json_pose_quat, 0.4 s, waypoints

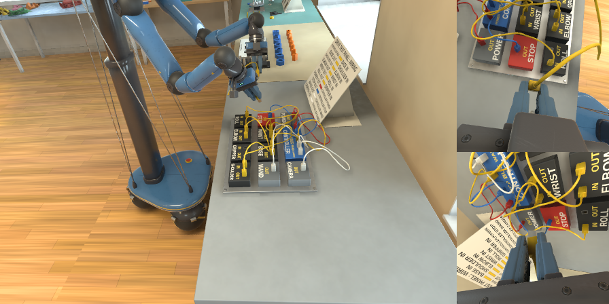R 580 -440 226, 44 33 -83, -90 19 -40, 15. L 586 -179 217, 0 -59 -81, -100 0 0, 15. Base. Camera 603 -1567 807, -11 79 -60, 99 7 -9
{"right": {"position": [0.580, -0.440, 0.226], "rotation": [0.287, -0.634, 0.717, -0.022], "gripper": 0.015}, "left": {"position": [0.586, -0.179, 0.217], "rotation": [0.221, 0.672, -0.672, 0.218], "gripper": 0.015}, "base": [0.000, 0.000, 0.000]}

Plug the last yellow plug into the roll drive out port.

{"right": {"position": [0.579, -0.442, 0.226], "rotation": [0.289, -0.634, 0.717, -0.022], "gripper": 0.000}, "left": {"position": [0.585, -0.182, 0.217], "rotation": [0.219, 0.673, -0.673, 0.217], "gripper": 0.000}, "base": [-0.030, -0.069, 0.001]}
